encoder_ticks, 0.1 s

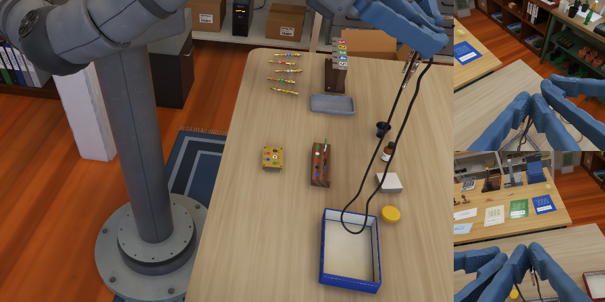R joints 94 -2 -49 56 -140 79 -17, 743 152 498, 59 62 -51, 72 -69 0, 0. L joints 90 31 -49 95 83 -114 -99, 711 184 497, 84 -4 -54, -4 -100 1, 0. Camera 976 -288 742, -59 39 -70, 54 84 1
3120,2026,1488,2685,456,2943,1856,0,3069,2398,1487,3123,2992,749,918,0

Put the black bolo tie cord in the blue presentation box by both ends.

3115,2027,1487,2690,454,2942,1858,0,3065,2400,1486,3127,2989,751,919,0
